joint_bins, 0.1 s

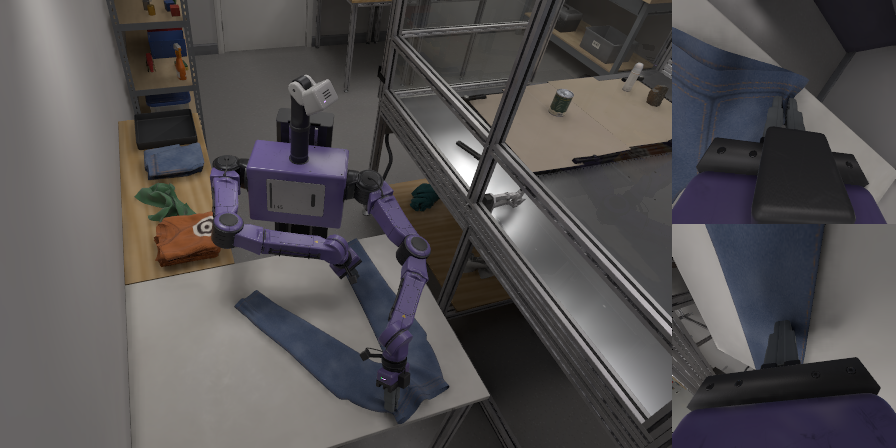R joints 92 -8 81 91 91 64 38, 274 233 18, -29 39 -87, 53 -69 -49, 0. L joints 76 38 109 56 -96 -78 93, 741 359 26, 49 8 -87, 71 -61 34, 8. Torso joints 613. Base. Camera 1365 154 1329, -71 0 -70, -8 99 7

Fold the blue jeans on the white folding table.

128 135 128 132 130 131 117 0 128 128 128 128 128 128 128 12 128 128 128 128
